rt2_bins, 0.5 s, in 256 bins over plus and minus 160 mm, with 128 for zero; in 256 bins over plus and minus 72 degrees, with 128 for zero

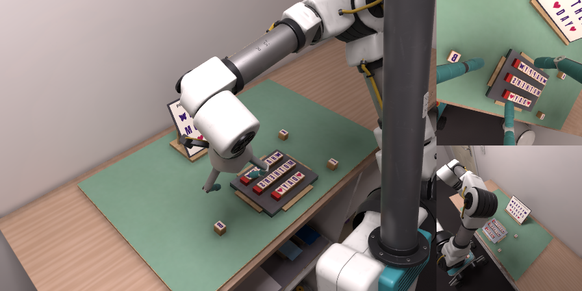R 432 13 175, 34 -39 -85, -1 -91 42, 80, tips 0 -46 200, 40 23 200, -40 23 200. Base. Camera 17 447 780, 54 -52 -66, -69 -72 0

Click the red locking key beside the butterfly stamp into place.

1 128 128 128 128 128 128 138 128 128 128 128 128 128 128 128 128 128 128 128
